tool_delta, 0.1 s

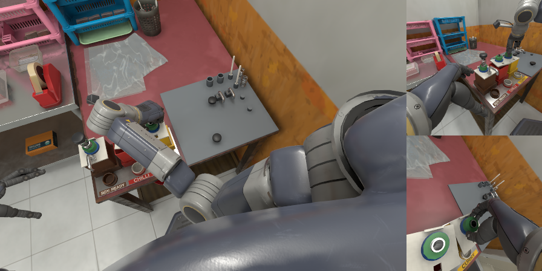R -181 610 346, -1 100 0, 55 0 84, 35, tips 15 20 125, 24 70 126, 6 70 125, -10 42 56, -22 41 51. L -462 571 96, 55 79 26, 8 26 -96, 96, tips 15 12 123, 21 -106 124, 4 -106 125, -13 -107 122, -28 -104 102. Base. Head -22 64. Camera 763, 0 90 44, 100 0 0

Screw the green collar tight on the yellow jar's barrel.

R500498501500498502485t503510498i499495498m500497499r500500500l501499500 L500500500 B500500500
